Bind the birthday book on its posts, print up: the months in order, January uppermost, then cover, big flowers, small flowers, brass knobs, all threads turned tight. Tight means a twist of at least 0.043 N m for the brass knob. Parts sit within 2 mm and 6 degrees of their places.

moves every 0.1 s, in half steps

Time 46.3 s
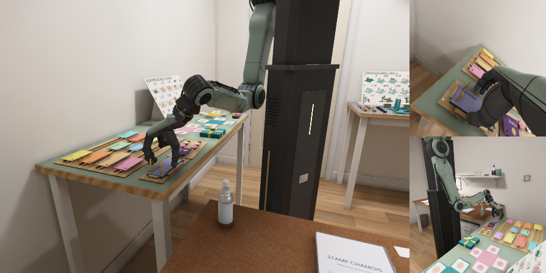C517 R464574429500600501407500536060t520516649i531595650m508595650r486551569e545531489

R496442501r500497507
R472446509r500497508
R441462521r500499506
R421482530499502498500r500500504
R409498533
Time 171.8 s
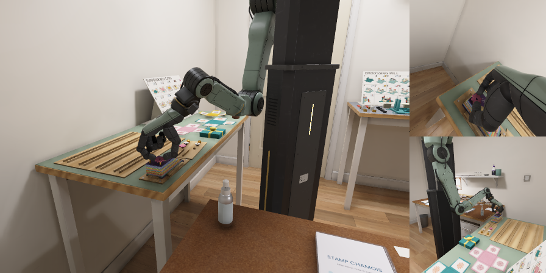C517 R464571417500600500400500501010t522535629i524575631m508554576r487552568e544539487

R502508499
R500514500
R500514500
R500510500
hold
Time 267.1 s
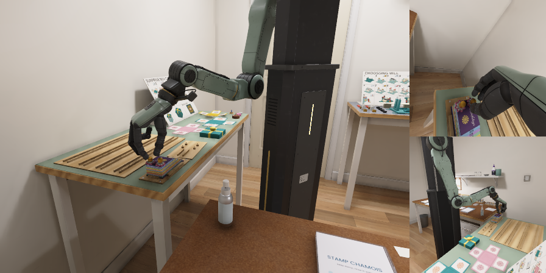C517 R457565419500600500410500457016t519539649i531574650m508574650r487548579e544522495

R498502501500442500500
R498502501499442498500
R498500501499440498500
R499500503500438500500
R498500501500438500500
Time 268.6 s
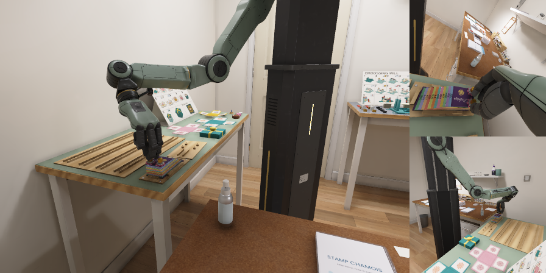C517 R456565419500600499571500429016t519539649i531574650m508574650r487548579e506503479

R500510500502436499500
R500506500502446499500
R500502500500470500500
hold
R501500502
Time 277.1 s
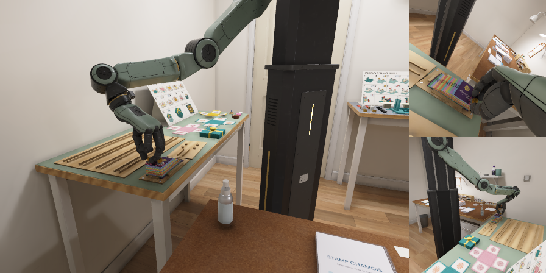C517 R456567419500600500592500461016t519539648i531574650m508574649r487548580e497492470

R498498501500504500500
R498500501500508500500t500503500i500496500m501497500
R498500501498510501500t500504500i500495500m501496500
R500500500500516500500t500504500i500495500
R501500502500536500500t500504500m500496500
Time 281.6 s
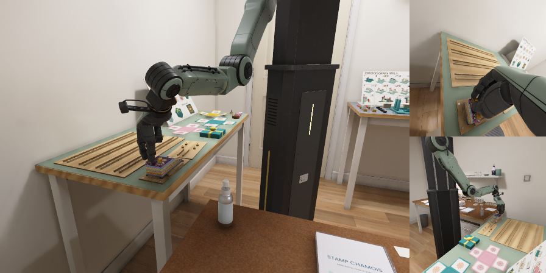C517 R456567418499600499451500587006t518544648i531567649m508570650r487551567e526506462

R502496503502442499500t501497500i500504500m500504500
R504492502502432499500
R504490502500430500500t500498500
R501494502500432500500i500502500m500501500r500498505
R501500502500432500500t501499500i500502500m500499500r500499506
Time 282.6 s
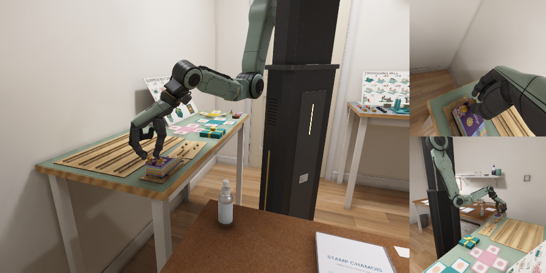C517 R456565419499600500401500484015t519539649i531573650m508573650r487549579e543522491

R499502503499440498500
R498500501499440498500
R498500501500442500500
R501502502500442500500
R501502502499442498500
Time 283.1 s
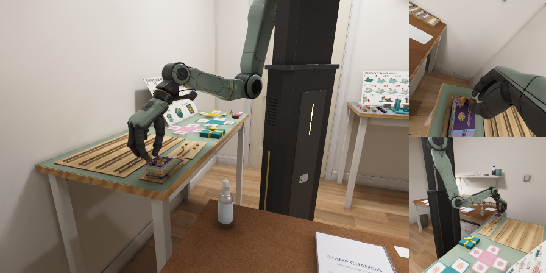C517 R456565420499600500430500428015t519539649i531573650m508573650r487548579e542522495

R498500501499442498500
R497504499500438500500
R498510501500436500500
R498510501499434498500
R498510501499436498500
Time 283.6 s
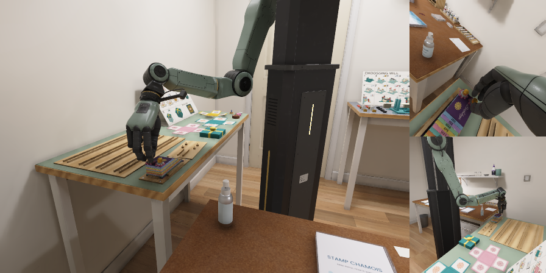C517 R456567420499600500484499401015t519539649i531573650m508573650r487548579e532519493

R498506501500460500500
R500502500502486499500
hold
R500500500500500500500
hold
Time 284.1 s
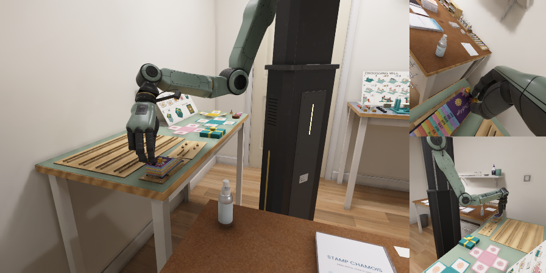C517 R456568420500600500496500400015t519539649i531573650m508573650r487548579e527517491

Rt500502500i500497500m500499500
R500500500500502500500t500506500i500494500m500496500
R501500502500504500500i500494500
R501500502500506500500t500506499i500493499m500495500
R501500502500510500500t501500499i499498499m500495500
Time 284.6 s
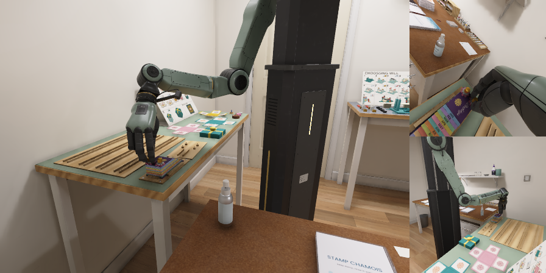C517 R456568420500600500492500400006t519543649i532568651m508568650r487548579e528518492

R500502500500516500500
R500502500500524500500t501503499i499496499m500500499
R501500502500536500500t501511498i499494499m500499499r500500498
R503500501500546500500t502516496i499492498m500497498r500500496
R502500499500552500500i498492497m500495498
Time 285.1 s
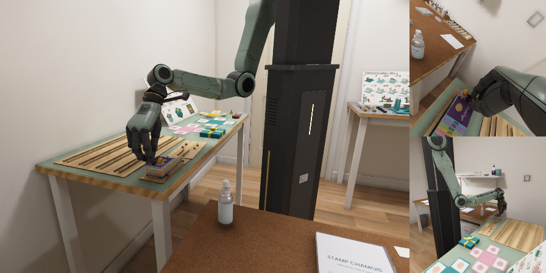C517 R456568420500600500465500406004t518544649i531568651m508567649r487548578e535520494

R502500499500552500500t503515495i498491496m500494497r500500496
R500500500501552502500t504515495r500500497
R499500498501552502500t505512496i498493498m500495498r500500497
R502500499498552501500t506510497i498495498m499496498r500501497
R502500499498552501500t507510497r500501497
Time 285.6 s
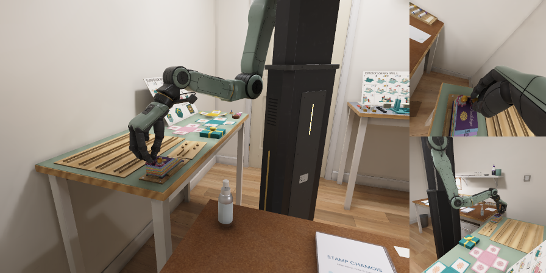C517 R456568420500600499421499439003t515545648i531566650m508567649r487549572e543522496

R499500498500552500500t508510497r500501497
R499500498500552500500r500501497
R500500500500552500500t507511497m500494498
R500500500500550500500i499496499r500501498
R500500500502532499500t505510497r500502499
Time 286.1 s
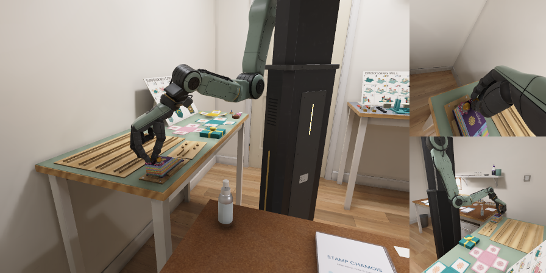C517 R456568419499600499402499478003t519545648i531564649m508569650r487550568e544522492

R500500500502512499500i499498500
Rt503511497m500492496
Rt503512496i499497499m500491496
Rt503511497m500492497
Rt501504499i500499500m500497499
R501502502500498500500t500499500i500501500m499500500
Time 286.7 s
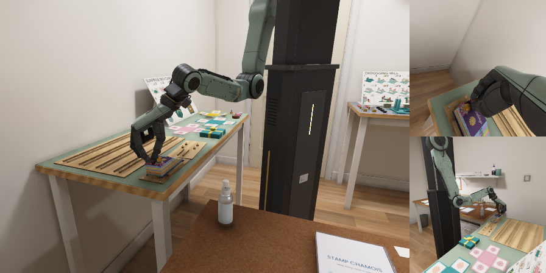C517 R456568419500600500401500483003t519544648i530564650m508570650r487552568e544522491

R501502502500496500500m500501500
R501502502500496500500t500499500i500502500m500501500
R500502500500490500500m500501500
R500500500500482500500t501497500i500503500m500503500
R499494503500468500500t501496500i499505500m500505501
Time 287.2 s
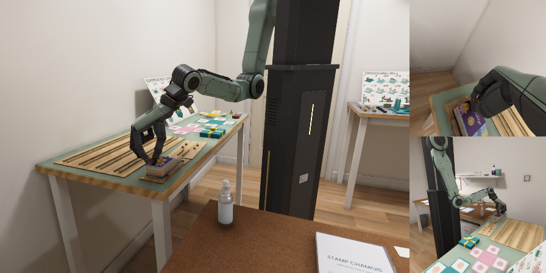C517 R457568419500600500403500475008t519541649i531567650m508572650r487552568e544522493

R498486501500452500500t500496499m500504500
R498482501500444500500t500499500i499504500m500501500
R498482501500442500500i500502500m500499500r500499503
R500484500499442498500i501502500r500498506
R502484499499442498500r500499506
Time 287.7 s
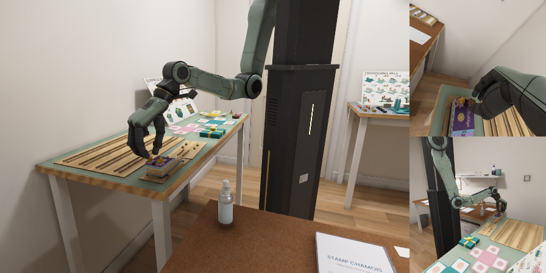C517 R456564420499600501425500434015t519539649i530572650m508575650r487551569e542522495

R503486498500438500500m500499499r500499506
R506492498500434500500r500499506
R509496496499432498500r500498505
R511498495499432498500
R511498495500432500500
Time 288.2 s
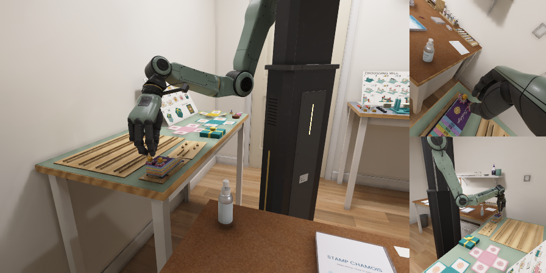C517 R458561419499600499483499401015t519539649i531573650m508573649r487549579e532519493

R511498495502432499500r500500501
R511498495502432499500
R511498495502432499500
R511498495502430499500
R513498494502430499500
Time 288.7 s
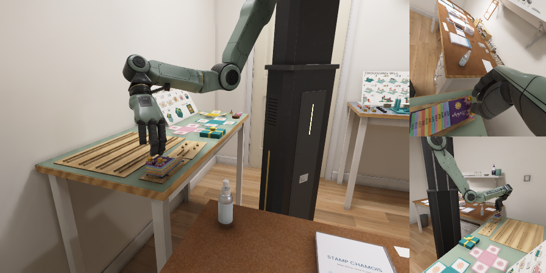C517 R461561417499600500541500409015t519539649i531573650m508573649r487549580e517511485

R513500494502432499500
R508506494502432499500
R507512495502432499500
R503516498502432499500
R501518497500432500500
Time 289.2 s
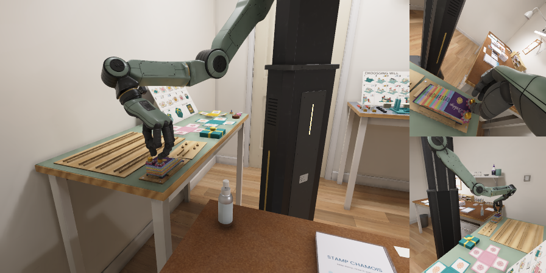C517 R464564416500600500592500460015t519539649i531573650m508573649r487549580e504499472

R499516498500432500500
R502514499501436502500
R502508499501458502500
R503502501502484499500
R501500502
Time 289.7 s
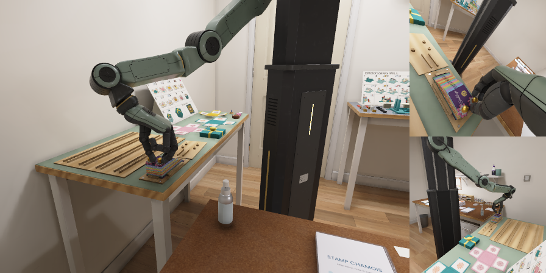C517 R464567416500600500600500505015t519539649i531573650m508573649r487549580e498486461

hold
hold
R500500500499504503500t500501500i500499500
R501500502499506503500t500504500i500496500m501496500
R501500502500510500500t500505500i500495500
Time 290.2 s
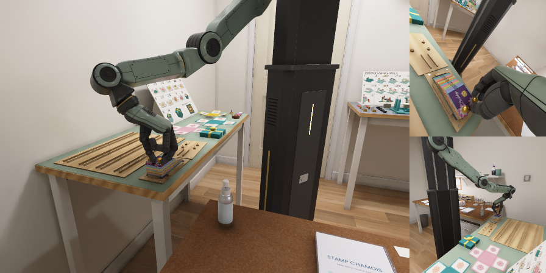C517 R464567416499600500600501502013t519540649i531572650m508573650r487549580e499488462

R501500502499516498500t500505500i500495500m500496500
R500500500500538500500t500502500m500495500
R500500500500558500500t500499500i499500500
R501502502500568500500t501502499i499498499m500500499
R499502503500570500500t501507498i499496499m500500499r500500499
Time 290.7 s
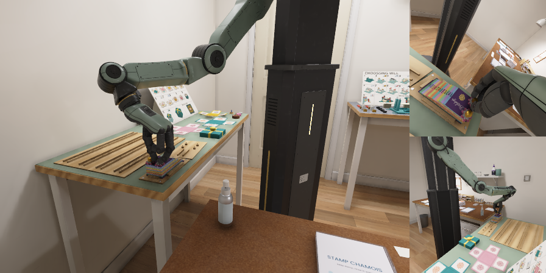C517 R464567416499600500595501468007t519542649i531569650m508568650r487549580e504498471

R499500503497570499500t501511497i499494498m499498498r500500496
R501500502497570499500t502512497i499494498m499496498
R503500501498570501500t502510497i499494498r500500496
R501500502498570501500r500500497
R501500502498570501500r500500497
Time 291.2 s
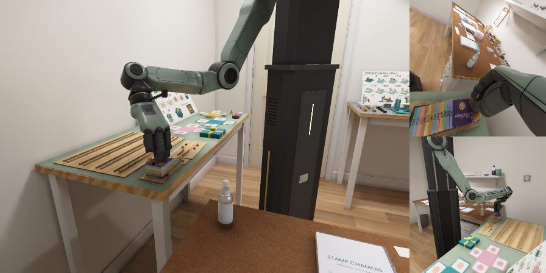C517 R464567416500600500548500412004t518545648i531568650m507568649r487549575e519512485

R502500499500568500500r500500497
R502502499500568500500r500501497
R502502499498568501500
R503500501498570501500r500501497
R503500501500568500500
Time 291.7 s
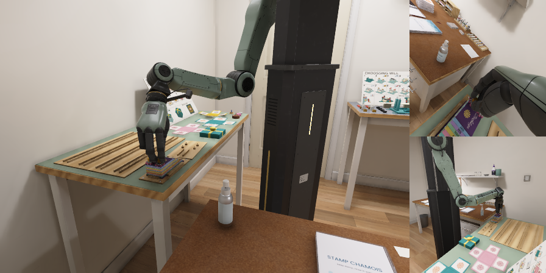C517 R464567417500600500483500401004t519545648i531568650m507568649r487550571e536520494

R502500499500564500500i498494498r500501497
R502500499498562501500
R502500499500560500500
R502500499501558502500
R500500500501558502500
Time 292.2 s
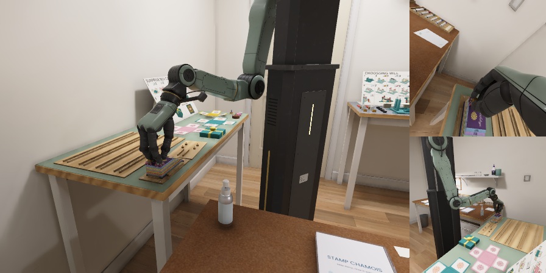C517 R465567416500600500435500424004t519545648i531568650m507568649r487551568e546523497

R500502500500558500500
R502502499500558500500
R502500499500558500500
R499500498500560500500
R499500498500564500500
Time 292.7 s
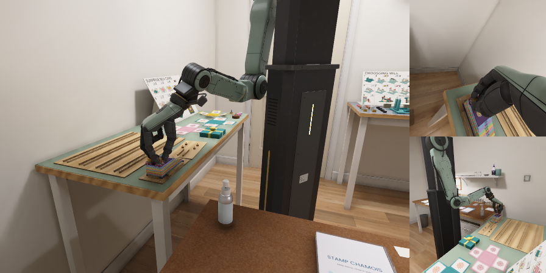C517 R465567416500600499403500476004t519545648i531568650m507568649r487551568e548523494

R499500498500566500500
R499500498502568499500
R499500498502570499500
R499500498500570500500
R500500500502568499500
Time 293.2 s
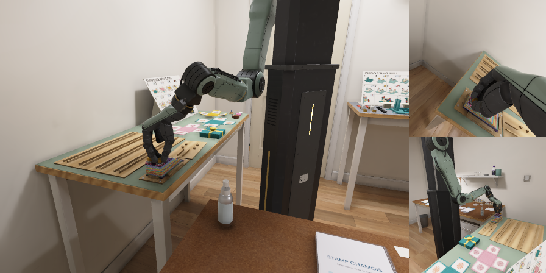C517 R465567416499600499406500534004t519544648i531568650m507568649r487551568e542518480

R500500500502550499500
R500500500502522499500
Ri499493498m501498500r500501500
hold
Rt501509498
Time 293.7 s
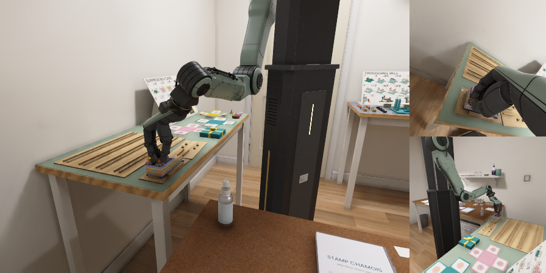C517 R465567416499600500420499560004t519544648i531568650m508568649r487551568e538515473

Rt500504499i499497499m500499499
R500502500500498500500t500501500i500501500m499500500r500499500
R500502500500492500500t500500499m499501500
R500500500500484500500t500500499i500501500
R498498501500468500500t500499500i499501500m500502500
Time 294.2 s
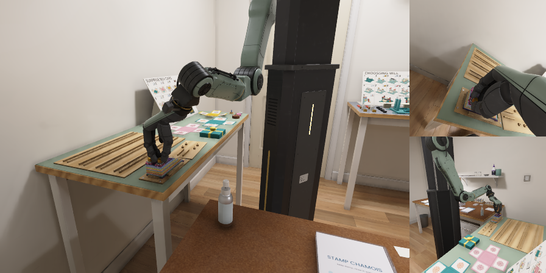C517 R465567416500600500415499552007t518543648i531570651m507569649r487551568e539516475

R498494501500448500500t500499500i499502500m500503500
R501490502500436500500t500497500i500504500m500504500
R502488503498430501500i500503500
R501490504498430501500t501498500i500503500r500499505
R499496503500434500500t501499500m501501500r500498507
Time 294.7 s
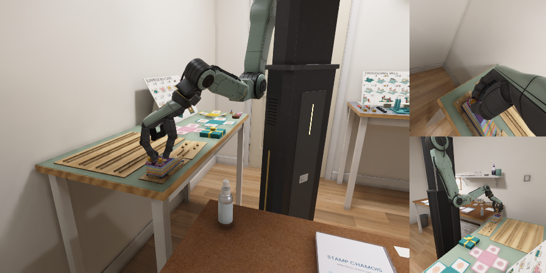C517 R465564416499600501400500492014t519540648i530574650m507573649r487550570e546522489

R500500500500436500500i500500499r500498509
R500500500497438499500r500499507
R498500501497440499500
R498500501500442500500r500500502
R499500503500442500500r500500501
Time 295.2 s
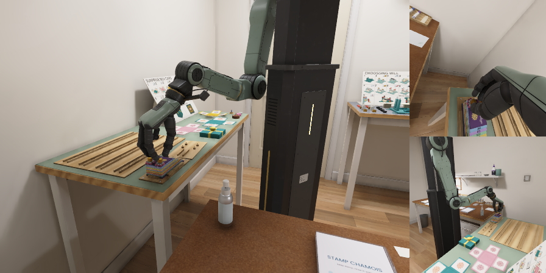C517 R465564416500600501421500438014t519539648i530573650m508573649r487548579e547523496

R498500501499442498500r500500501
R498502501499440498500
R498500501500440500500
R498500501500438500500
R500500500500436500500
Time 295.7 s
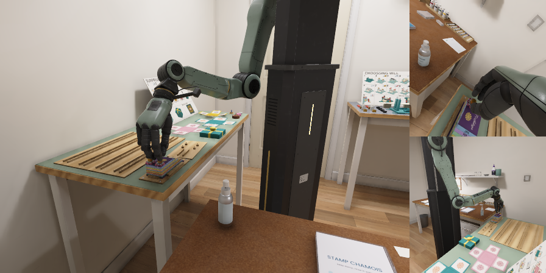C517 R464564416499600500469500405014t519539648i530573650m508573649r487548580e540522495

R498500501500434500500
R498500501502432499500
R497500499502430499500
R497500499501430497500
R500500500501430497500
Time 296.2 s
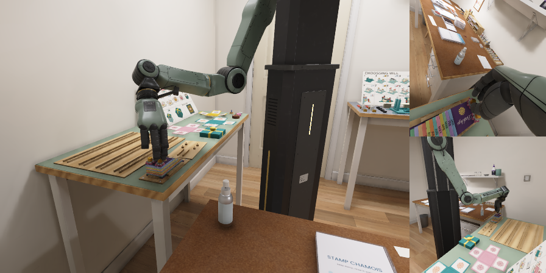C517 R464565416499600499534500406015t519539648i530573650m508573649r487548580e525516488

R500500500502432499500
R500500500503432501500
R500498500502430499500
R499498498502430499500
R499502498502432499500
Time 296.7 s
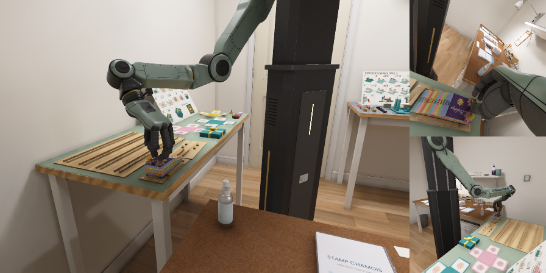C517 R464565416500600499585500447015t519539648i530573650m508573649r487548580e508504477

R501506497502430499500
R502508499501430502500
R500508500501432502500
R500508500500444500500
R501502497500468500500
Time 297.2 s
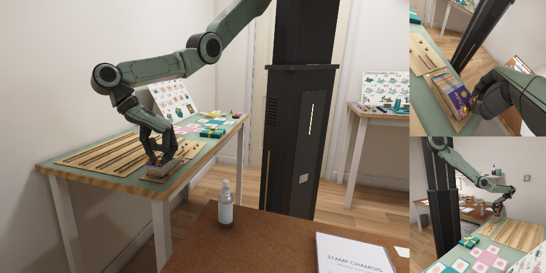C517 R464567416500600499600500503015t519539648i530573650m508573649r487548580e499488462

R500500500
hold
hold
R500500500500504500500t500501500i500499500m500498500
R500500500500508500500t500504500i500496500m500496500
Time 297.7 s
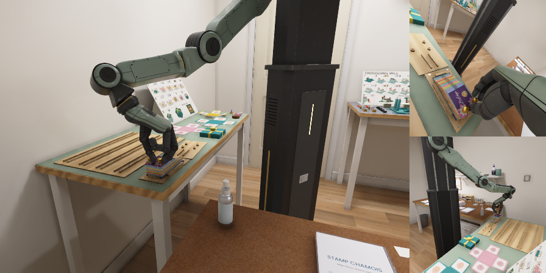C517 R464567416500600500600500504014t519539648i530573650m508573649r487548580e498487461

R500500500500510500500
R500500500500516500500i500496500m500496500
R501500502500538500500i500501500m500496500
R499500503500558500500t500499500m500496500
R499500503500568500500t501500500i500499500m499500500
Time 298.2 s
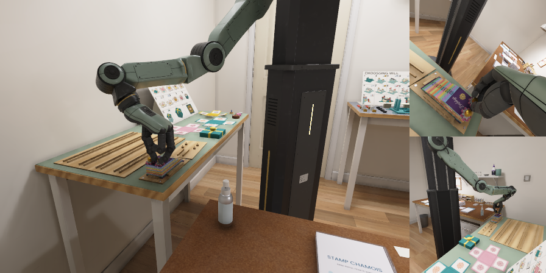C517 R464567416500600500595500469009t519542648i531571650m508568650r487548580e502495468

R499500503500570500500t501505499i500497500m500499499r500500499
R501502502498570501500t501509498i499495499m500497498r500500496
R501502502498570501500t501510497i499495498m500496498
R501500502497570499500m499496498r500500496
R501500502497570499500i499495498m499495498r500500497
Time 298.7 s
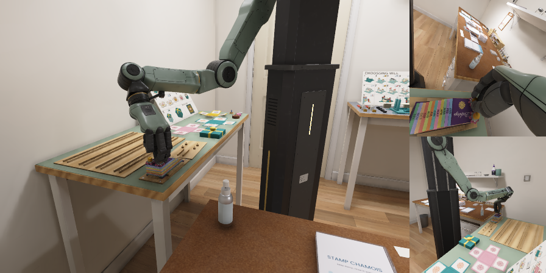C517 R464567416500600500554500416005t519544648i531569650m508568649r487548575e515510482

R501500502500570500500r500500497
R503500501500570500500r500501497
R503500501498570501500
R503500501498568501500r500501497
R502500499501568502500
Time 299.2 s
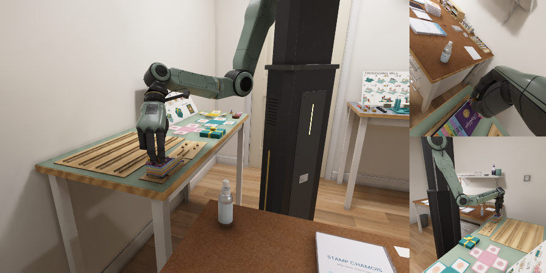C517 R464567417501600500490500400004t519544648i531569650m507567649r487550571e532519492

R502500499501568502500m500497499r500501497
R502500499499566503500
R502500499498562501500
R502500499500558500500r500501499
R502500499501558502500
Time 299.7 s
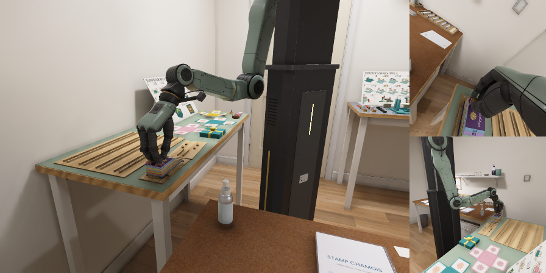C517 R465567416501600500440500420004t519544648i531569650m507567649r487551568e545523497

R502500499501558502500
R502500499501558502500
R500500500500558500500
R500500500500558500500
R499500498501560502500
